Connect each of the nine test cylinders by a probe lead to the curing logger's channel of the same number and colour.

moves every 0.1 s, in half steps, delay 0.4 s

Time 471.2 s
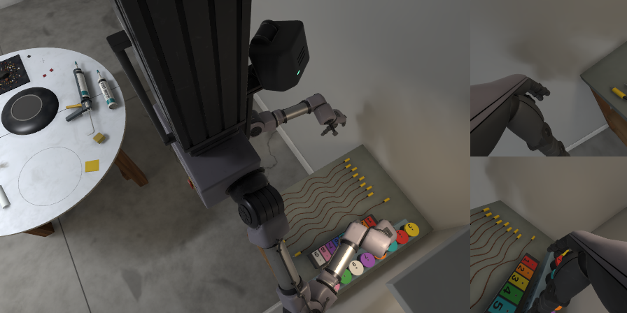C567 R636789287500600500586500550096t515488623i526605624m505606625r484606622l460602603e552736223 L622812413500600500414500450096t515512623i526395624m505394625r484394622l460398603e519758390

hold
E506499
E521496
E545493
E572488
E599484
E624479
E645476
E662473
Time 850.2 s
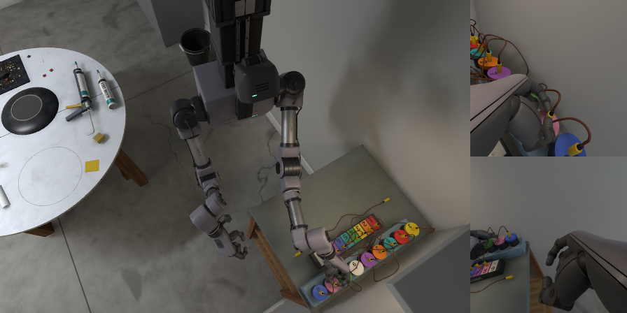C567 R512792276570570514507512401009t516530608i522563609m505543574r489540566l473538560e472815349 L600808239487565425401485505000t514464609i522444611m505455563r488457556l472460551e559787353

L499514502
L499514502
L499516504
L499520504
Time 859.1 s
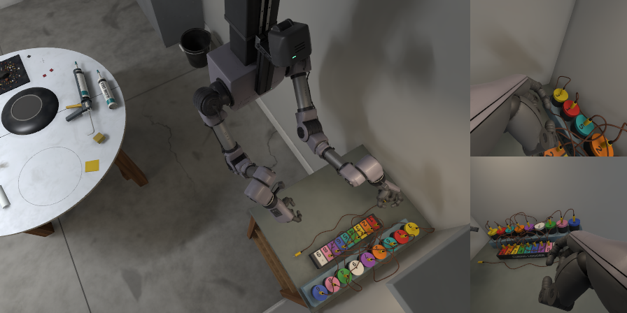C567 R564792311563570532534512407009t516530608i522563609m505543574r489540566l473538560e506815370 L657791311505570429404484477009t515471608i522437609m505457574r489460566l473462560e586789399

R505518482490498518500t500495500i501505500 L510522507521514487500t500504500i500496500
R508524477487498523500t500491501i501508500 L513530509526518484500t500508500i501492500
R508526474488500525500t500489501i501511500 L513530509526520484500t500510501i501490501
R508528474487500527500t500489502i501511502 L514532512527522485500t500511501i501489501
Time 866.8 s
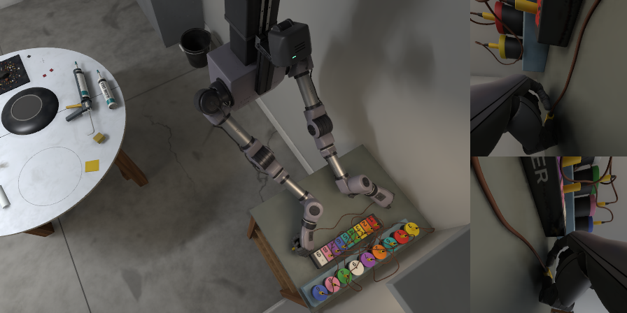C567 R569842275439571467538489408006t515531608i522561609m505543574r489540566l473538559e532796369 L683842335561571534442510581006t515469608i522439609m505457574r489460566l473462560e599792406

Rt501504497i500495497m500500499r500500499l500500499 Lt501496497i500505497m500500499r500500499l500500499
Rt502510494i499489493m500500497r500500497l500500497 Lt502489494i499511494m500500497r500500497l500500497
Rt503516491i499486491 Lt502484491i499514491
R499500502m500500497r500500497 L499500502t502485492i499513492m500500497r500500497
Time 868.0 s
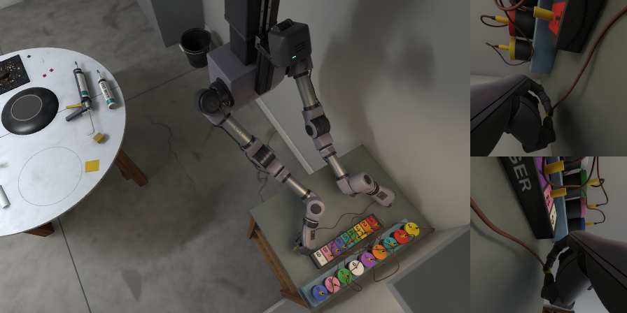C567 R571834276442575469536490407000t515535608i522556609m505543567r489540559l473538554e534796371 L680833334557576532441510580000t515464608i522444609m505457567r489460559l473462555e596794406

R504464512515508467500t502507497i500493496m500501498r500501499 L462456510479494531500t503487494i499511493r500499499
R501466513515506467500i500494497r500501499l500501499 L459458514479496531500t503486493i499513492m500499499r500499499l500499499
R497468515516504465500m500501499r500501499 L460462516479496531500t504484492i499514491r500499499l500499499
R493470517516504465500 L459464518479496531500
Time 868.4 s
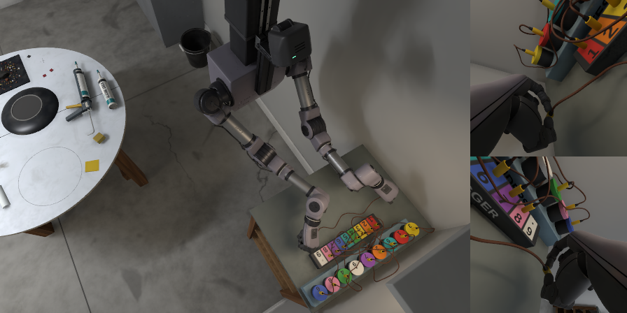C567 R574824279461590480528491404000t515535608i522556609m505544564r488542557l473539552e535796372 L672822335538590521435510576000t515464608i522444609m505456564r488458557l473461552e593797407

R492468519516504465500t502508496i499492495 L456464519479494531500t504483491i499516490
R490470522516502465500t502510495i499491494 L455466520479494531500
R487472523516500465500t502509496i499492495 L455470523479496531500
R486472524516500465500t502507497i500493496 L455470523479496531500
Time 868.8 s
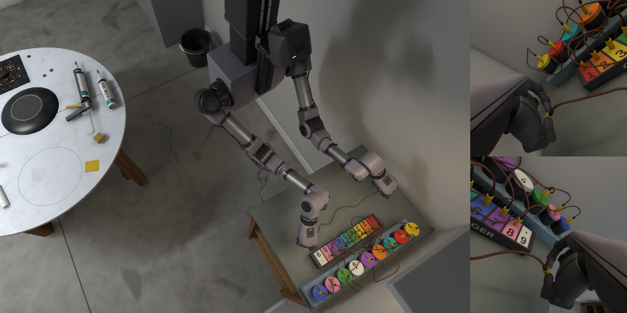C567 R574817283487599494523497403000t515535608i522556609m505545562r488543556l472540551e533798372 L661813338514599504431506572000t514464608i522443609m505455563r488457556l472460551e592799409

R485470529516500465500t502509496i499491495 L455470523478496533500
R483468532516498465500t502507497i499493496 L454472522478496533500
R482468534517498468500t502509496i499491495 L454474525479494531500
R478468536518498466500t502511495i499490494 L453472524479494531500
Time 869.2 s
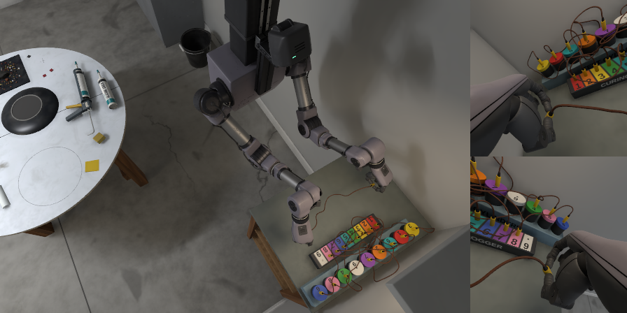C567 R573811288510599504522501403000t515535608i522556609m505545562r488543556l472540551e529801372 L652807341494599490428503570000t514464608i522444610m505455563r488457556l472460551e591803412

R480466540516496465500t503512494i499489493 L453474524479496531500
R478464543516494465500t503511495i499490494 L453474524478496533500
R479462546516494465500t503512494i499488493 L452474525479496534500
R479464546516496465500t503514493i499487492 L453474524480496533500
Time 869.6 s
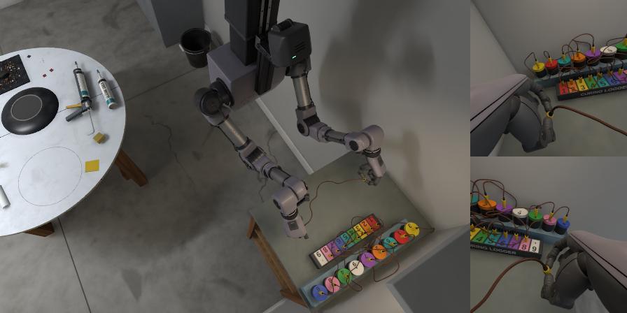C567 R570804295534593515524507403000t515535608i522556609m505545562r488543556l472540551e523806372 L641801345473593474426497567000t514464608i522444610m505455563r488457556l472460551e591808417

R481466543516496470500t504515492i499486490 L458476520481496528500
R484474535513496477500 L467484516484498523500
R492482519507496486500t504517492i499484490 L482490509491500513500t506485492i499514490
Rt504515493i499486491 L496496502497500505500t505490496i499510494
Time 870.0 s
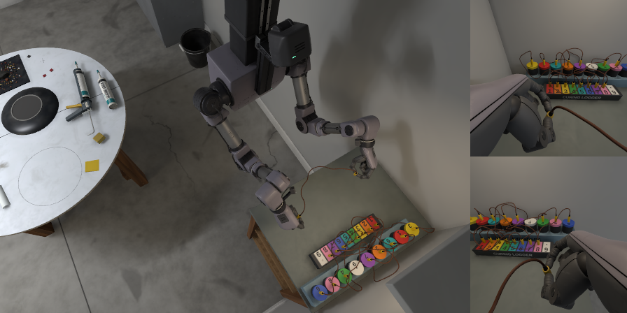C567 R567795306556579526530510405000t514536608i522556609m505545562r488543556l472540551e513813371 L630794350454579459426491566000t514464608i522444610m505455563r488457556l472460551e591813424

R501500498501500498500t503510496i499490495 Lt505492496i500508495
Rt503507497i499492496
Lt503492496
R500500500i499492495 L500500500
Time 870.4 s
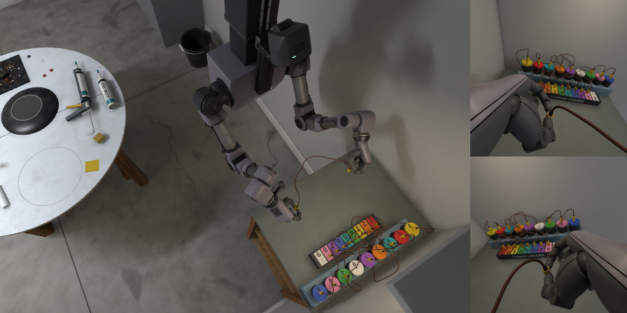C567 R565791311563570532534512407000t514536608i522557610m505545562r488543556l472540551e507815371 L625791352446570453426488566000t515464609i522444610m505455563r488457556l472460551e591815428

hold
hold
hold
hold
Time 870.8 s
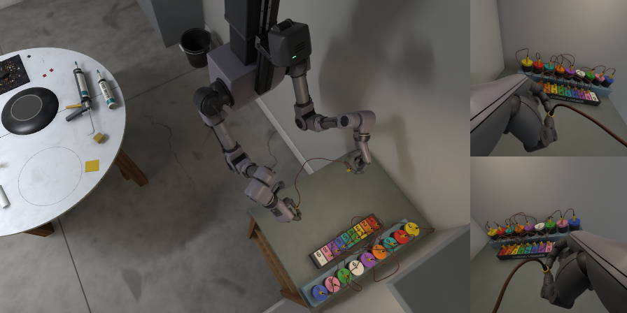C567 R565792311564570532534512407000t515535609i522556610m505545562r488543556l472540551e507815371 L625791352446570453426488566000t516465609i522444610m505455563r488457556l472460551e591815428

hold
hold
hold
hold
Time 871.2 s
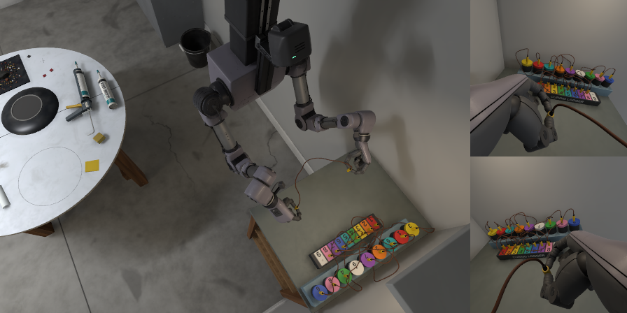C567 R565791311564570532534512407000t515535609i522556610m505545562r488543556l472540551e507815371 L625791352446570453426488566000t516465609i522444610m505455563r488457556l472460551e591815428

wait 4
B503499496
B513495486
B524491475
B527491472
B517494481
hold
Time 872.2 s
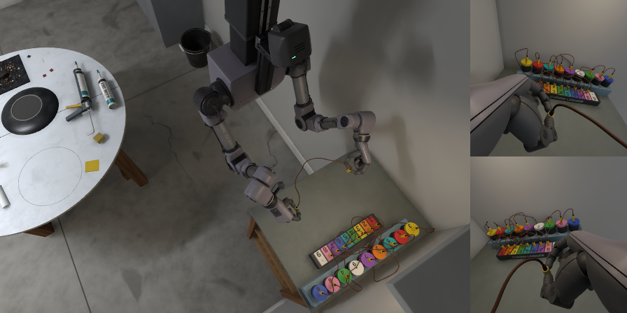C567 R563792309564570531532513406000t515535609i522556610m505545562r488543556l472540551e506815369 L624792349445570454427487567000t516465609i522444610m505455563r488457556l472460551e592816425

hold
hold
hold
hold
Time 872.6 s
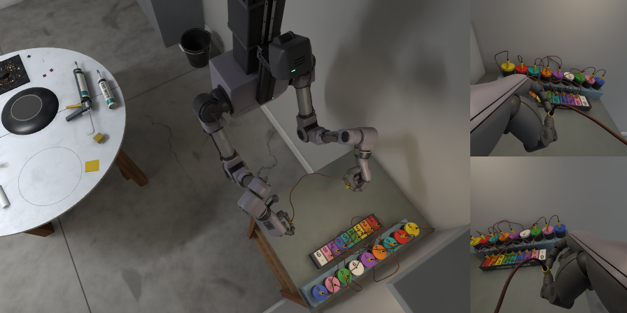C567 R557791297566570527527512404000t515535609i522556610m505545562r488543556l472540551e503815361 L620791334443570457431488572000t516465609i522444610m505455563r488457556l472460551e592815412

hold
hold
hold
hold
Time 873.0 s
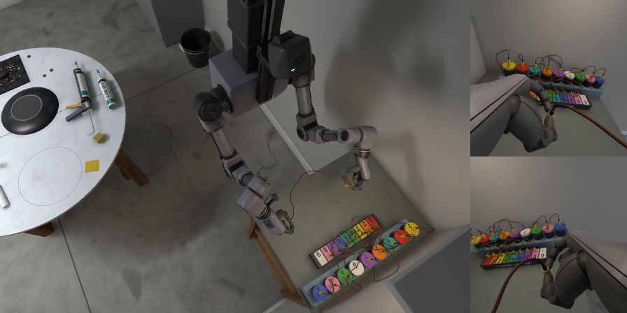C567 R557791298566570528527512404000t515535609i522556610m505545562r488543556l472540551e504815362 L620791335443570457431488571000t516465609i522444610m505455563r488457556l472460551e592815413

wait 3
R521508471500504500500
R543518442501506498500
R557522425501508498500t502509496
R561526418499510497500t502510495i499490494
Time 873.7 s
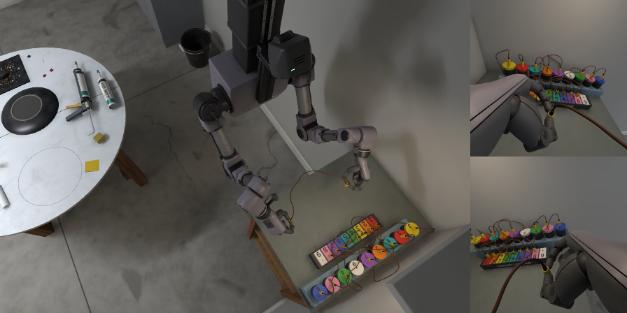C567 R557792298566570528527512404000t515535609i522556610m505545562r488543556l472540551e504815362 L620791335443570457431488571000t516465609i522444610m505455563r488457556l472460551e592815413

R562530420499512497500t502512494i499488493
R563536419499514497500t503514493i499487491 Lt501492496
R562540425499514497500t504515492i499486490
R562548429499514497500t504517491i499484489
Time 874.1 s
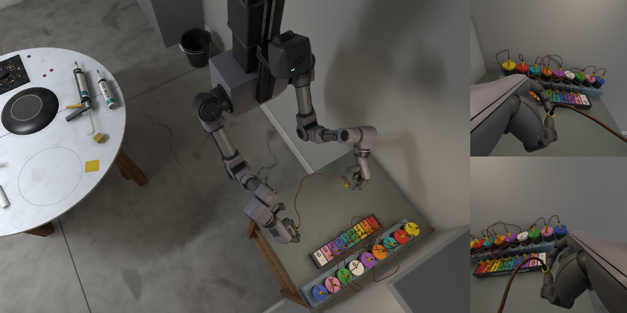C567 R566795286567569526523513404000t515535609i522556610m505545562r488543556l472540551e509810357 L620791335443570457431488571000t516465609i522444610m505455563r488457556l472460551e592815413

R556562440499514497500
R550574450499514497500
R535574472
R522568490500506500500
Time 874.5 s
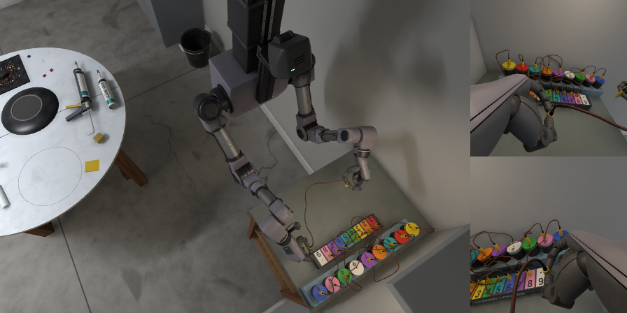C567 R580803269571568520515513402000t515536609i522556610m505545562r488543556l472540551e515802352 L620791335443570457431488571000t516465609i522444610m505455563r488457556l472460551e592816413

R510540499
R502516501t504515492i499486490
Rt503510495i499490493
Rt503507497i499492495
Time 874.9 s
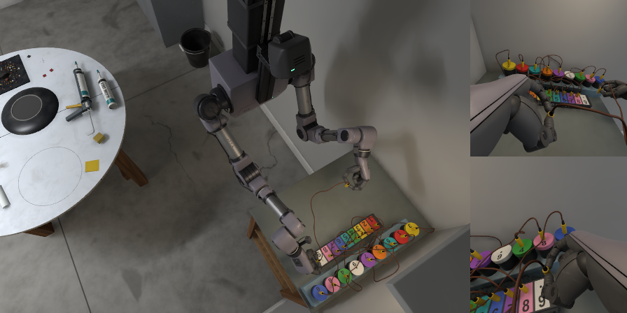C567 R589819260573567516509514401000t514536609i522556610m505545562r488543556l472540551e518799351 L620791335443570457431488571000t516465609i522444610m505455563r488457556l472460551e592815413

hold
hold
hold
R515506502
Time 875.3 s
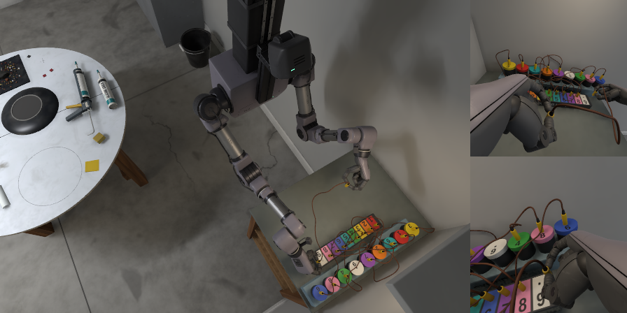C567 R589821261573567515508513401000t515535609i522556610m505545562r488543556l472540551e518800351 L620791335443570457431488571000t516465609i522444610m505455563r488457556l472460551e592815413

R528512504
R535514507
R531514506498500499500
R523514504
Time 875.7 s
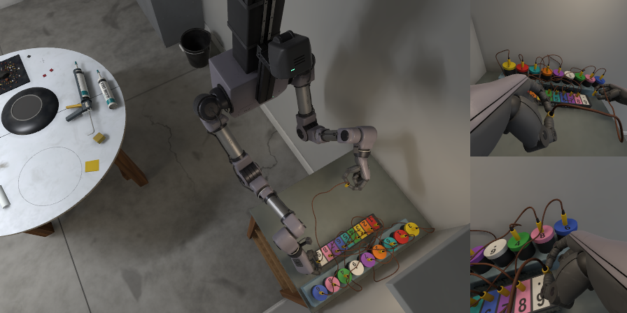C567 R590821261573567515508513401000t515535609i522556610m505545562r488543556l472540551e519799351 L620791335443570457431488571000t516465609i522444610m505455563r488457556l472460551e592815413

R512512503
R506510501
R502510501
R500508500
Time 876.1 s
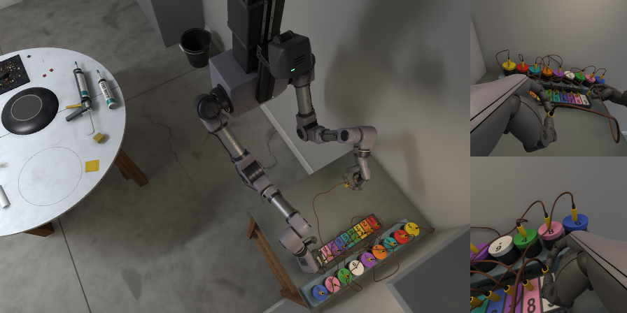C567 R596824262573567514508513401000t515535609i522556610m505545562r488543556l472540551e522797352 L620791335443570457431488571000t516465609i522444610m505455563r488457556l472460551e592815413

R500506500
R500506500
R500506500
hold
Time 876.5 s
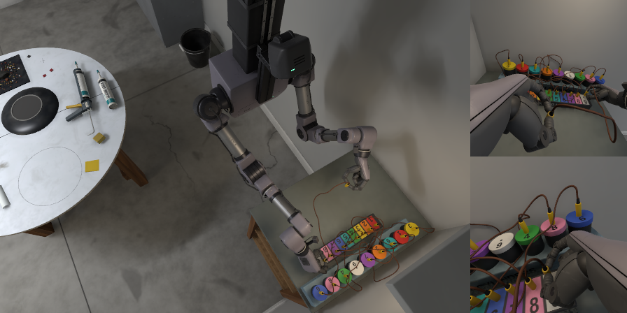C567 R597827262573567514508513401000t515535609i522556610m505545562r488543556l472540551e522797352 L620791335443570457431488571000t516465609i522444610m505455563r488457556l472460551e592815413

hold
Rt501510495i499491494
Rt502512494i499489493
R499504502t502514493i499487492
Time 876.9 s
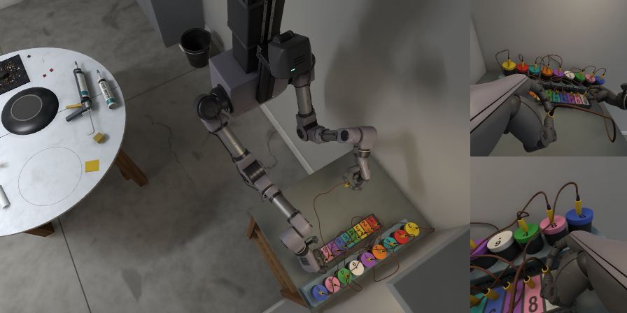C567 R598828262573567514508513401000t516535609i522556610m505545562r488543556l472540551e522797352 L620791335443570457431488571000t516465609i522444610m505455563r488457556l472460551e592815413

R499506502t503516492i499486491
R499508502t503517491i499485489
hold
hold
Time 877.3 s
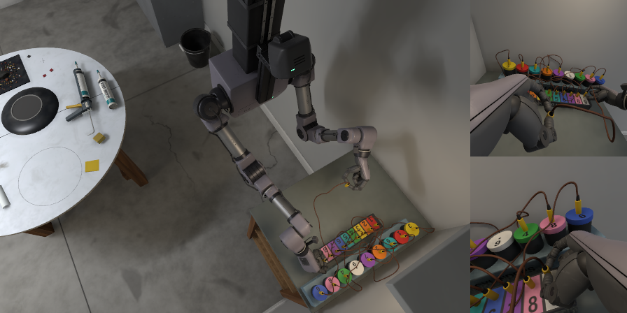C567 R597828262573567514508513401000t516535609i522556610m505545562r488543556l472540551e522797352 L620791335443570457431488571000t516465609i522444610m505455563r488457556l472460551e592815413

hold
R499506502t504524486i498479484
Rt505526483i498477481
Rt505527482i498476480
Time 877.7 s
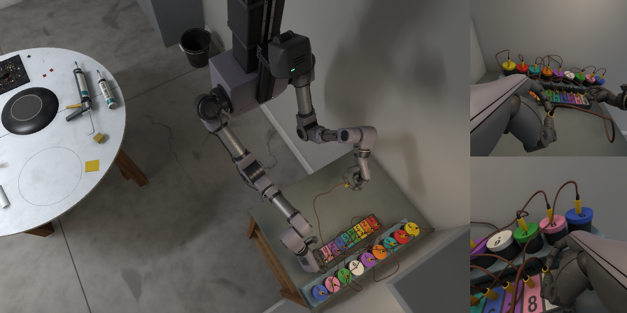C567 R597828262573567514508512401000t516535609i522556609m505545562r488543556l472540551e522797352 L620791335443570457431488571000t516465609i522444610m505455563r488457556l472460551e592815413

hold
R499508502
R498512503
R498512503
R499512502
hold
R499514502
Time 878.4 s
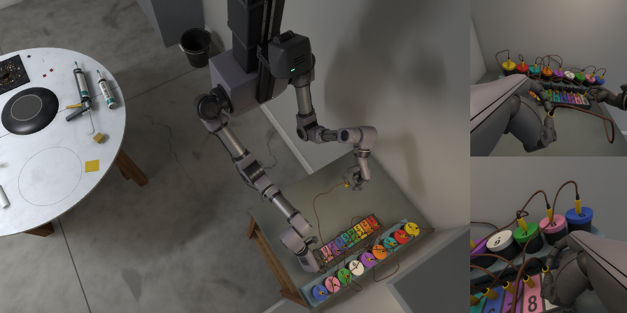C567 R597829262573567514508513401000t515535609i522556609m505545562r488543556l472540551e522798352 L620791335443570457431488571000t516465609i522444610m505455563r488457556l472460551e592816413

R498516503
R497518505
R497520505
R497520505
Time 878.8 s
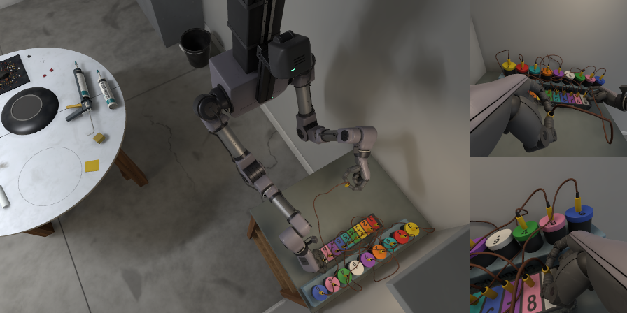C567 R597829262573567514508512401000t515535609i522556609m505545562r488543556l472540551e522797352 L620791335443570457431488571000t516465609i522444610m505455563r488457556l472460551e592815413

R497520505
R496520507
R496520507
R496522507
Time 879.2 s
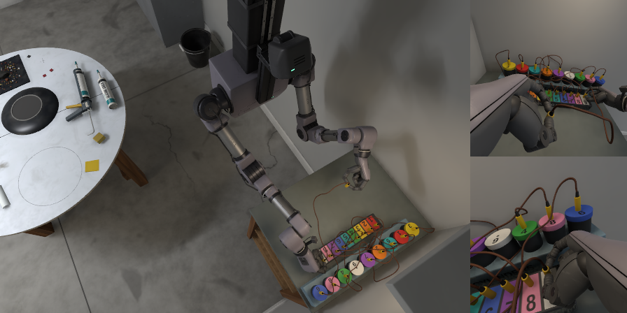C567 R597830262573567514508512401000t514535609i522556609m505545562r488543556l472540551e522798353 L620791335443570457431488571000t516465609i522444610m505455563r488457556l472460551e592816413

hold
R497520505
R497518505
R498518503
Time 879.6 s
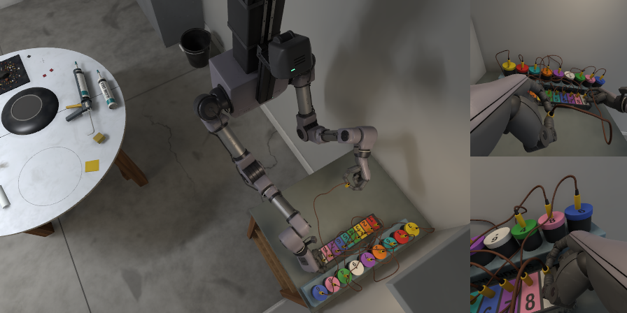C567 R597830262574566514508512401000t514535609i522556609m505545562r488543556l472540551e521798353 L620791335443570457431488571000t516465609i522444610m505455563r488457556l472460551e592815413

hold
hold
R499508502t505522487i499481487
R500500500t502508496i500493496
R501498498t500499500i500499500
